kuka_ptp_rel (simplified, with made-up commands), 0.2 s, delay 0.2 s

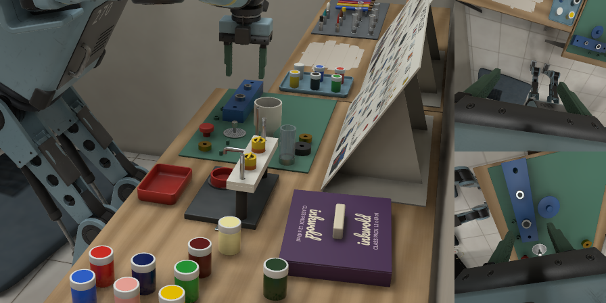R joints 132 27 -106 107 -82 78 -15, 468 -90 103, 0 -1 -100, 100 4 0, 64. L joints 152 53 -80 119 127 -110 74, 353 238 356, 0 0 -100, 0 -100 0, 110. Torso joints 383. Camera 849 -1649 703, -23 86 -45, 96 26 1

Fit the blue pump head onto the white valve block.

R: PTP_REL {A1 -0.48, A2 -0.93, A3 -0.20, A4 -0.31, A5 -0.53, A6 -0.30, A7 0.93}
L: PTP_REL {A1 -0.04, A2 0.11, A3 0.00, A4 0.00, A5 -0.04, A6 -0.02, A7 -0.11}
